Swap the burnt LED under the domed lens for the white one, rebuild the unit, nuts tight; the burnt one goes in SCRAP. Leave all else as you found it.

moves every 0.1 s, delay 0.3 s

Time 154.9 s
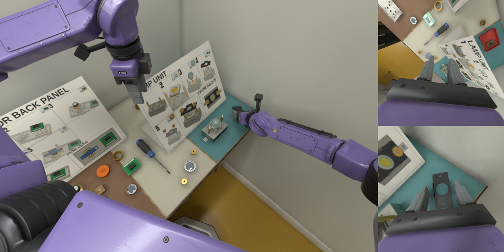C556 R563664379493564576600500510062e603590273 L467589333500600499506501600034e391552302 E518556

R500502502500501500475
hold
hold
hold
R500499500
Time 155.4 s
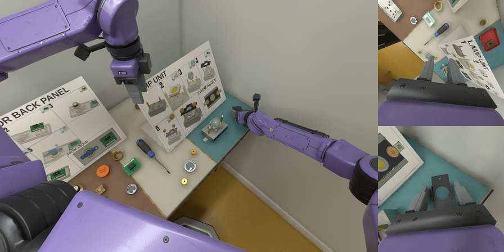C556 R563666382493564576600501509047e600591274 L466589333500600499506501600034e391552302 E518556

R500494500
R500486500
R500472500
R500460500
R500449499
R497445498500501499500
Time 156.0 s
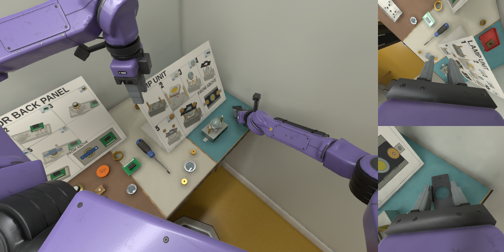C556 R563664382493564577600501509047e601589274 L466589333500600499506501600034e391552302 E518556

R491448493500506499500
R483456487499513500500
R472467478499522500500
R462476471500530500500
R454484464500537500500
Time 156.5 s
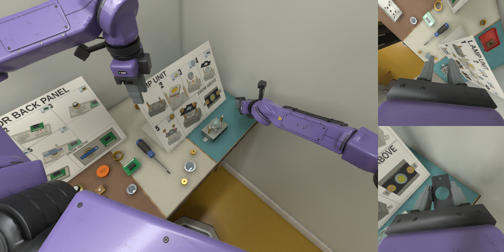C556 R561645381496564577600500506047e605576273 L466589333500600499506501600034e391552302 E518556

R450489460501541500500
R449492458501541500500
R450496458500540499500
R457503464500534499500
R466511470500527499500
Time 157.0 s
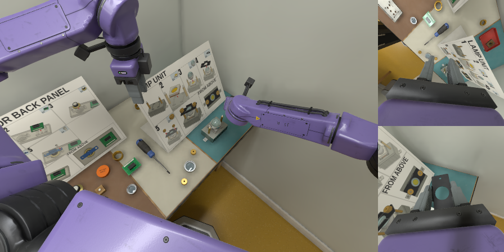C556 R546637369527565571593501464047e590570283 L466589333500600499506501600034e391552302 E518556

R477517480500518500500
R487520488500510500500
R494517494
R498513497
hold
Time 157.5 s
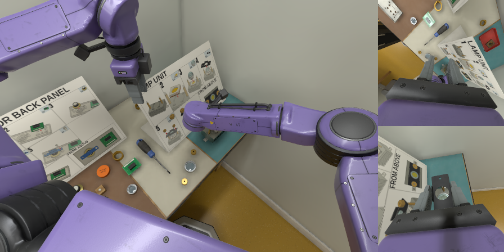C556 R532640357553564556573500431047e569571288 L467589333500600499506501600034e392552302 E518556

hold
R499501500
hold
R500500500
hold
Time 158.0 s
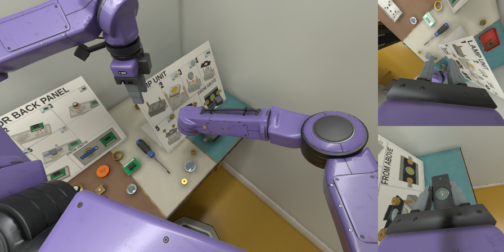C556 R531644356554564554571500430047e568573289 L467589333500600499506501600034e391552302 E518556

hold
R500500499
R500501499
R500503499
R500504500
R500505500
R500506500
R500507499
R500506500
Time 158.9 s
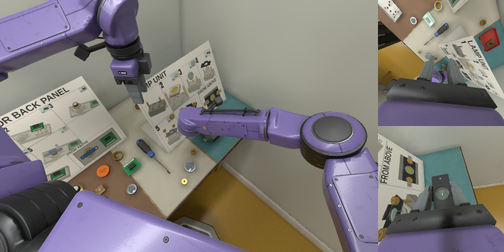C556 R531645356554564555571500430047e567574289 L466589333500600499506501600034e391552302 E518556

R500504500
hold
hold
R500501500500500501515
hold
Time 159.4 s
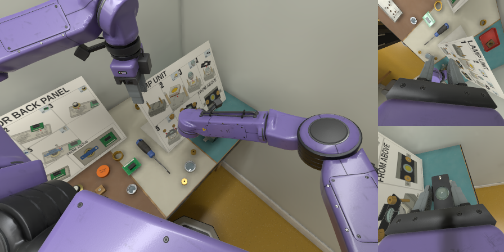C556 R531647356554564555571500430047e567575289 L466589333500600499506501600034e391552302 E518556

hold
hold
R500499499
R498497497
R496493494 L501501500
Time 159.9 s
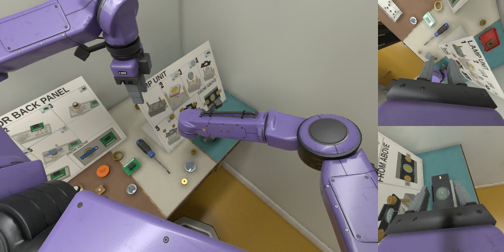C556 R531647356554564555571501430062e567575289 L466589333500600499506501600034e391552302 E518556

R492486488 L504505499
R489479482500499500500 L509512498
R495476477500496500500 L518524497500501500500
R507476474500493499500 L527537496500503500500
R526482473500490499500 L535547495
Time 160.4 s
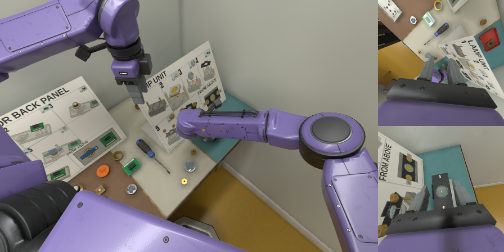C556 R529644353553564555571501430062e567572289 L467590333500600499506501600034e392553303 E518556

R543488473500487500500 L540553495500504500500
R555494474500484500500 L542556494
R560496474500482500500 L542557493500504499500
R563497473500481500500 L542558493501504499500
R562497472499481500500 L542558493501504499500
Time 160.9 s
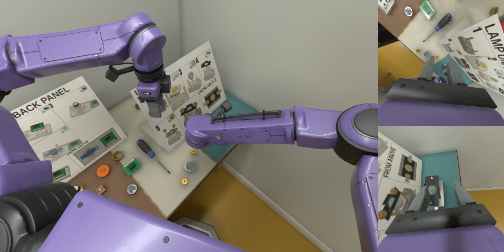C556 R538637344545564562580501441062e584563284 L480607332499600499509501600034e400555311 E518556

R562497472499482500500 L542558494501504499500
R562498472500482500500 L541557494500503499500e541527524
R560498473500482500500 L537557494500503499500e538528520
R556498475500483500500 L532557495500503499500
R544498479500486500500 L523555496500504499500
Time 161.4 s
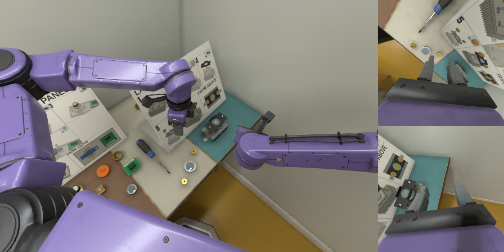C556 R563636333528564571593500463062e614560263 L496630330499600500514501599034e414561321 E518556

R531499484500490500500 L515552497
R517499491 L508546498501503499500
R508500496 L503538500501503499500
L500527501
L500517500
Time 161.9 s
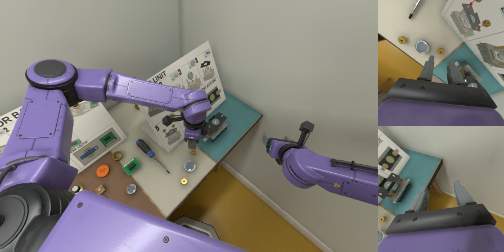C556 R579635326515564575598500480062e628562237 L505650328499600499518501598034e425572326 E518556

L500509500
hold
hold
hold
hold
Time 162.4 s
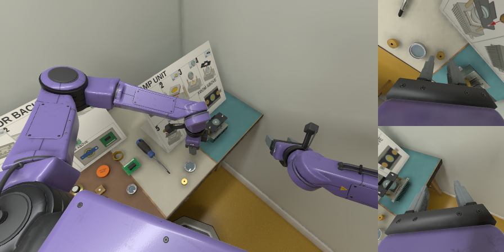C556 R580635325515564575598500481062e629563235 L505658328500600500520500598034e426575326 E518556

L499505499
L499511499
L499517499
L499520499
L499519499
L500516499
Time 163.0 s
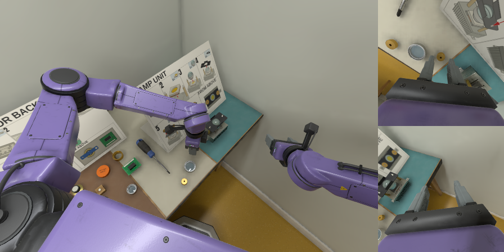C556 R580635325515564575598500481062e629563235 L505661328500600500520500598034e426576326 E518556

L500511500
L500508500
hold
hold
L500501500
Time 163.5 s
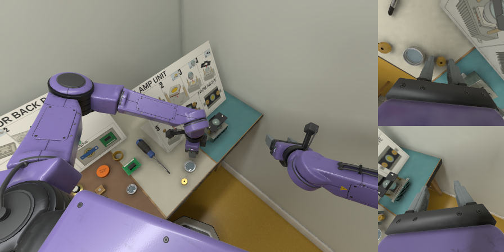C556 R580635325515564575598500481062e629563235 L505666328500600500520500598034e427580326 E518556

L500500500500500500479
hold
hold
hold
L500499500
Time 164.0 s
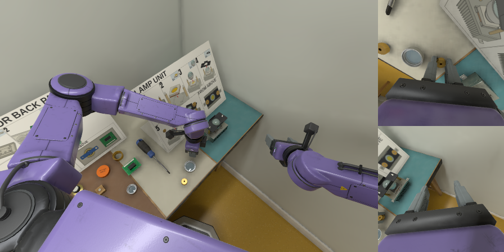C556 R580635325515564575598500481062e629562235 L505667328500600500520500598023e427580326 E518556

L500494500500498500500
L500487500500496500500
L500473500500493500500
L500460500500489500500
L500450500500486500500
L502446502500484500500
L508450508500483500500
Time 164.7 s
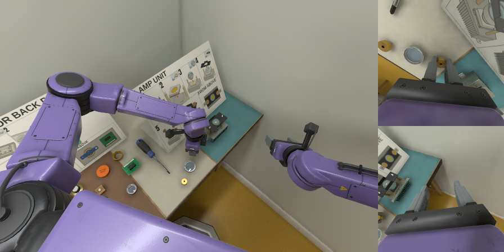C556 R580635325515564575598500481062e629562235 L505662328500600500516500599022e426577326 E518556

L515457516499483500500
L526469528499483500500
L535480538500483500500
L542488546500483500500
L546493550500483500500
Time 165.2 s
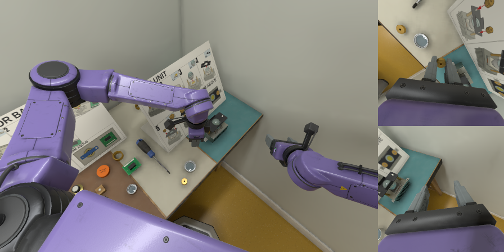C556 R580635325515564575598500481062e629563235 L508643331500600500494500600022e427569327 E518556

L548496553501483500500
L548499552501483500500
L543503547501483499500
L537508540501484499500
L526513529501486499500
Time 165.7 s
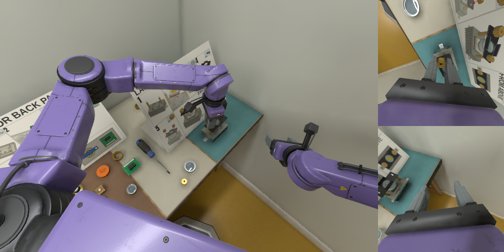C556 R580635325515564575598500481062e629562235 L524639349499600499471501596022e447570328 E518556

L517516519502488500500
L508514510502491500500
L503511505
L501507502
hold
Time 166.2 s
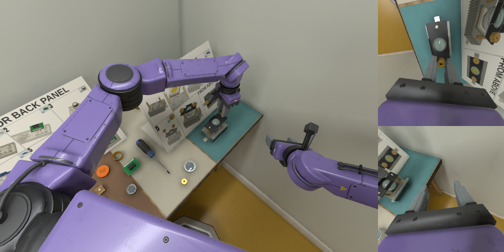C556 R580635325515564575598500481062e629562235 L536643362500600499453501588022e462574325 E518556

hold
hold
hold
L500500499
L500501498500500499500
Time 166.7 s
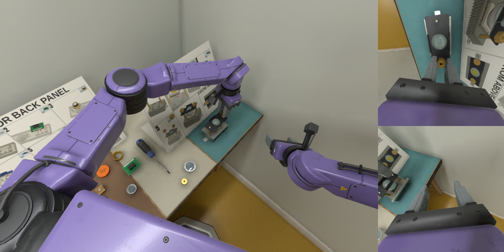C556 R580635325515564575598500481062e629562235 L537645363500600500450500587022e463575325 E518556

L500502498
L500504499
L500505500
L500505500
hold
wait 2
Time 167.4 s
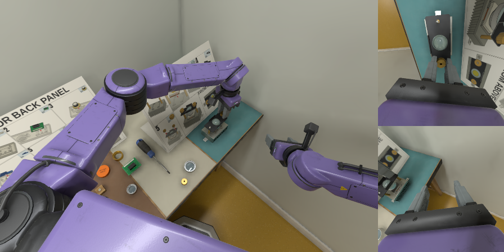C556 R580635325515564575598500481062e629562235 L537646362500600500450500587022e463576325 E518556

L500501499499507500500
L500501499499518500500
L500501499499537500500
L500501499500555500500
L500501499500568500500
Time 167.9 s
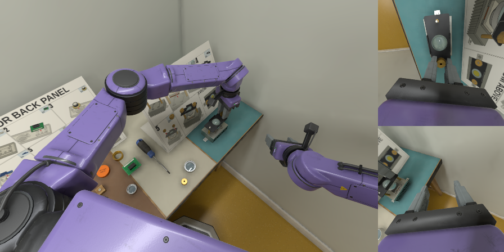C556 R580635325515564575598500481062e629563235 L537647362500600500455500589022e463576325 E518556

L500501499500574500500
L500501499500576500500
L500501499500577500500
L500501499500578500500
L500501499500578500500
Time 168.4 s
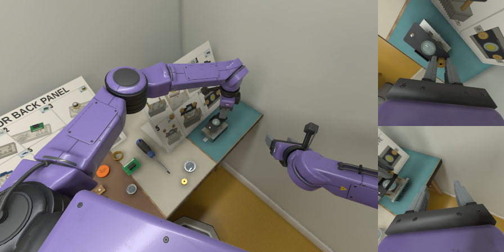C556 R580635325515564575598500481062e629562235 L537647362500600500537500593022e463574325 E518556

L500501499500578500500
L500501499500578499500
L500501498500578499500
L500501498500578499500
L500501498500578499500
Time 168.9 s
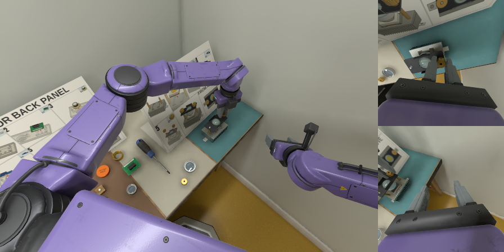C556 R580635325515564575598500481062e629562235 L537647362500600500599500515022e464573325 E518556

L499501498500577499500
L499501498500578499500
L499501499500578500500
L499501499500578500500
L499501499500577500500
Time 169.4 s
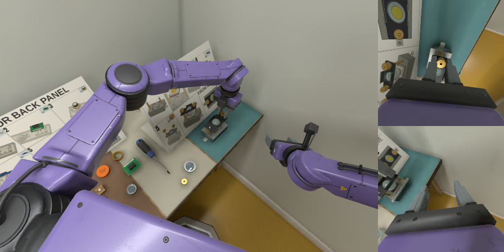C556 R580635325515564575598500481062e629562235 L537647362500600500563500422022e464571325 E518556

L499501499500577500500
L499501499500577500500
L499501499500578500500
L499501499500578500500
L499500499500578500500
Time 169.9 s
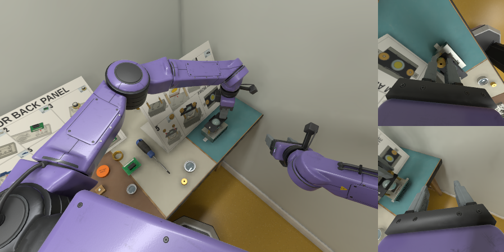C556 R580635325515564575598500481062e629562235 L537647362500600500464500407022e465570325 E518556

L499500499500578500500
L499500499500578500500
L499500500500574500500
L499500500500554499500
L500500500500532499500
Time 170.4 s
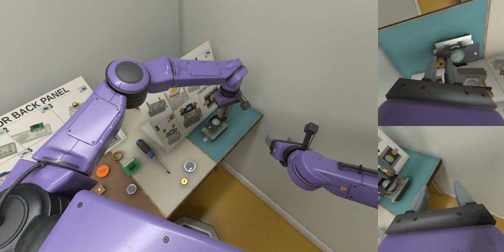C556 R580635325515564575598500481062e629563235 L537647362500600499401500484022e465569325 E518556

hold
hold
hold
hold
L500500500500492500510
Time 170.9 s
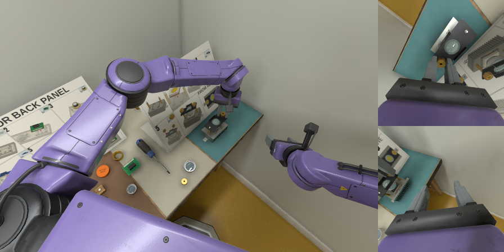C556 R580635325515564575598500481062e629562235 L537647362500600499405500532022e465569325 E518556

L500500500500482500500
L500500500500463500500
L500499500500446500500
L500499500500433500500
L500499500500427500500
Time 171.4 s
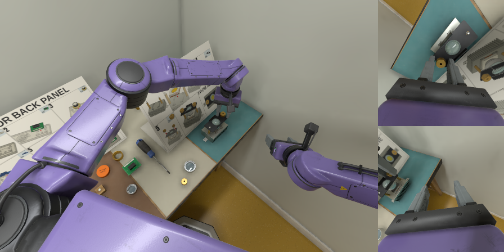C556 R580635325515564575598500481062e629562235 L537647362500600499401500516032e465569325 E518556

L500500500500425500500
L500500500500424500500
L500500500500424500500
L500500500500424500500
L500500500500424500500
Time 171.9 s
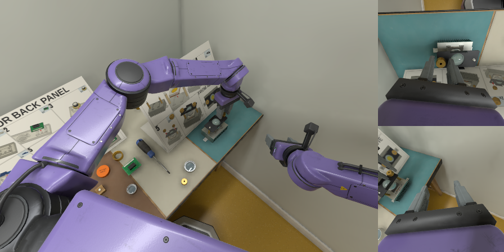C556 R580635325515564575598500481062e629562235 L537647362500600499429500430032e465570325 E518556

L500500500500424500500
L500500500500424500500
L499500500500424500500
L499500500500424500500
L500500500500424500500
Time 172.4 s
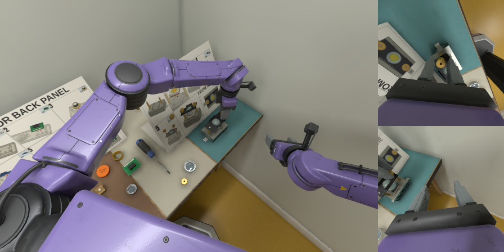C556 R580635325515564575598500481062e629562235 L537647362501600500523500403032e465571325 E518556

L500500500499424500500
L500500500499424500500
L500500500499424500500
L500500499500424501500
L500500499500424501500
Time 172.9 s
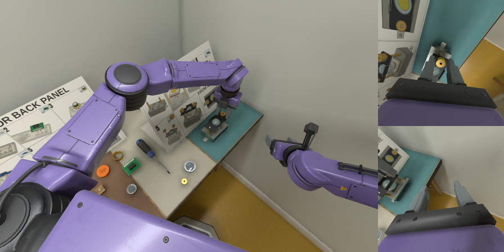C556 R580635325515564575598500481062e629563235 L537647362501600500595499469032e464572325 E518556

L500500500500424501500
L500500500500424500500
L500500500500424500500
L500500500500424500500
L500500500499424500500
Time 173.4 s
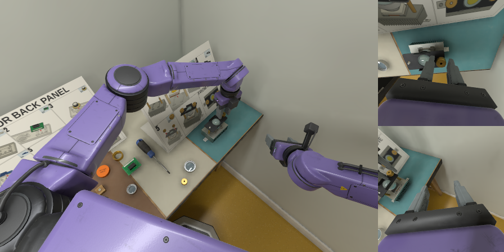C556 R580635325515564575598500481062e629563235 L537647362500600500576500565032e464574325 E518556

L500500500499424500500
L500500500499428500500
L500500500500447500500
L499500500500469500500
L499500499
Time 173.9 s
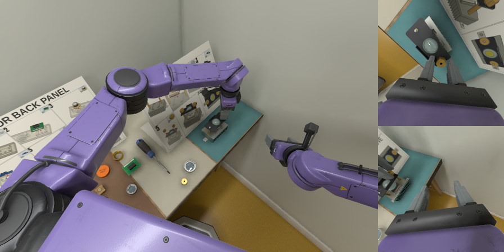C556 R580635325515564575598500481062e629562235 L537647362500600499484501599032e463576325 E518556

hold
hold
hold
L500500501500508500481
L500499501500518501500
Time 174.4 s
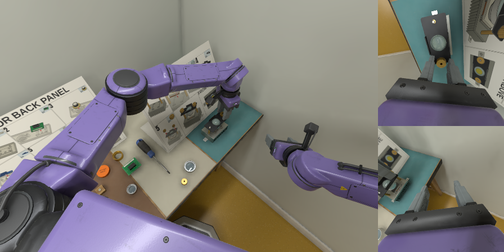C556 R580635325515564575598500481062e629562235 L537647362501600500458501591032e463576325 E518556

L500499501500537501500
L500499500500555500500
L500499500500568500500
L500499500500574500500
L500499500500576500500
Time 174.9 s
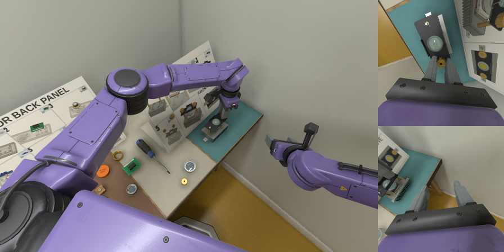C556 R580635325515564575598500481062e629562235 L537647362500600499488501599023e464575325 E518556

L500499500500577500500
L500499500500577500500
L500499500500578500500
L500499500500578500500
L500499500500578499500
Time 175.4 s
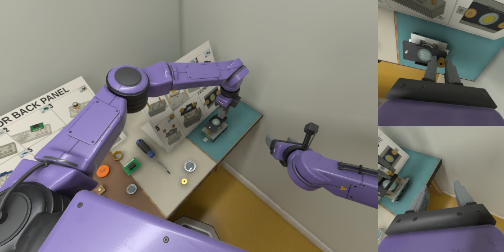C556 R580635325515564575598500481062e629562235 L537647362500600500578501563023e464573325 E518556

L500499500500577500500
L500499500500577500500
L500499500500577500500
L500499500500578500500
L500499500500578500500
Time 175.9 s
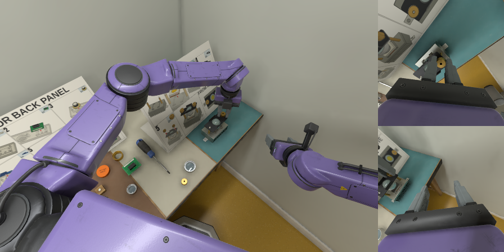C556 R580635325515564575598500481062e629562235 L537647362500600500593500464023e465572325 E518556

L500499500499577500500
L500499500499577500500
L500499500499577500500
L500499500500577500500
L500499500500578500500
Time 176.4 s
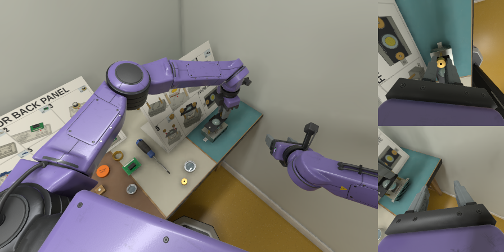C556 R580635325515564575598500481062e629562235 L537647362500600500516500401023e465571325 E518556

L500499500500578500500
L500499500500578500500
L500499500500577500500
L500499500500577500500
L500499500500577500500
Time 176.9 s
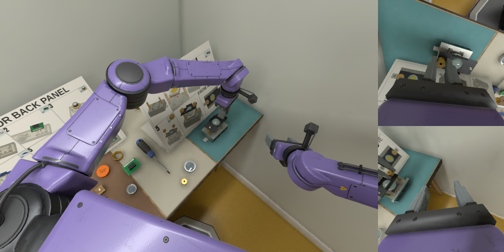C556 R580635325515564575598500481062e629562235 L537647362500600500423500437023e465570325 E518556

L500499500500574500500
L500499500500555500500
hold
hold
hold
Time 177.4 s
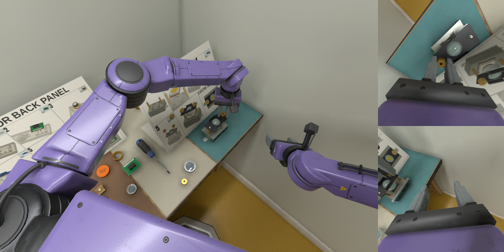C556 R580635325515564575598500481062e629562235 L537647362500600500404500530023e465569325 E518556

hold
hold
L500499500500493500510
L500499500500482500509
L500500500500463500500
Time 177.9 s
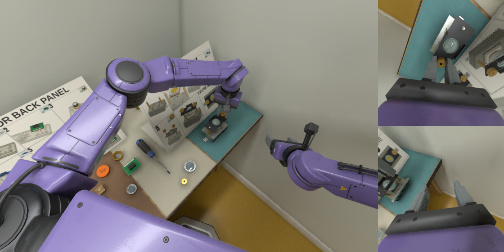C556 R580635325515564575598500481062e629562235 L537647362500600500409500540023e465569325 E518556

L500501500500445500500
L500501500500432500500
L500500500500426500500
L500500500500424500500
L500499500500423500500
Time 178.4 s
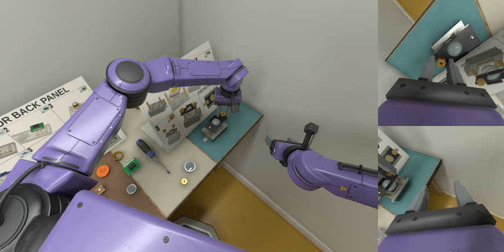C556 R580635325515564575598500481062e629563235 L537647362500600500400500491032e465569325 E518556

L500500499500423500500
L499500500500423500500
L499500500500423500500
L499500500500423500500
L500500500500422500500
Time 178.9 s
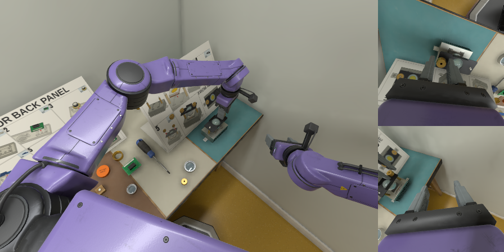C556 R580635325515564575598500481062e629563235 L537647362500600500456500410032e465570325 E518556

L500500500500422500500
L500500500500422500500
L500500500501423500500
L500500500501423500500
L500500500500423500500
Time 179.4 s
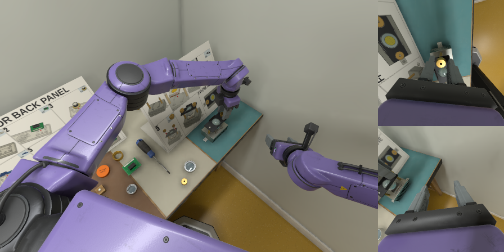C556 R580635325515564575598500481062e629562235 L537647362500600499556500417032e465571325 E518556

L500500500500423500500
L500500500500423500500
L500500499500423500500
L500500499500423500500
L499500500500422500500
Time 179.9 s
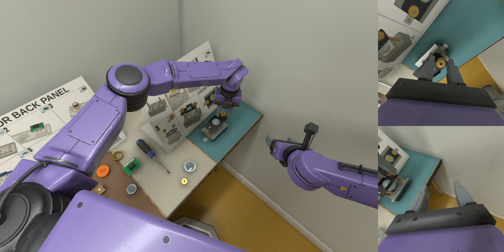C556 R580635325515564575598500481062e629562235 L537647362500600500600500506032e464573325 E518556

L500499500500422500500
L500499500500422500500
L500500500500423500500
L500500500500423500500
L500500500500427500500
